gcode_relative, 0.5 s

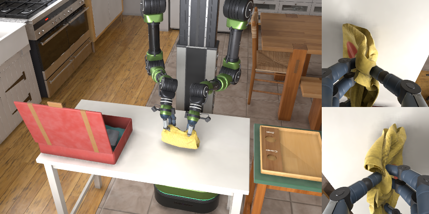R 462 -47 141, 2 15 -99, -99 17 1, 2, tips 0 2 142, 12 23 144, -12 20 147. L 481 59 140, 2 -15 -99, 100 5 1, 5, tips 0 -2 142, 12 -27 145, -12 -21 146. Base. Camera 1835 266 1232, -80 -21 -56, -24 97 -1

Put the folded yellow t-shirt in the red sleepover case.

T1 G91 G1 X-18.7 Y1.9 Z25.0 A0.3 B-1.5 C1.5 S0.0
T2 G91 G1 X-21.8 Y2.2 Z24.9 A-0.5 B-0.8 C1.9 S0.0
